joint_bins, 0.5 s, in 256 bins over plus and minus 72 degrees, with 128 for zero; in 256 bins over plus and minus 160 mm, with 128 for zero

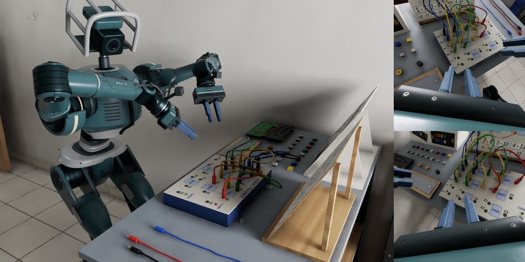R joints 124 30 -108 128 67 -47 72, 414 26 167, 53 49 -69, 68 -73 0, 22. L joints 124 74 -105 140 85 -58 36, 399 181 176, 57 -38 -73, -57 -82 -1, 22. Torso joints 267. Base. Camera 1095 -845 600, -56 74 -36, 80 61 0

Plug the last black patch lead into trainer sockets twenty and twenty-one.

128 128 128 128 128 128 128 52 128 128 128 128 128 128 128 52 128 117 68 144
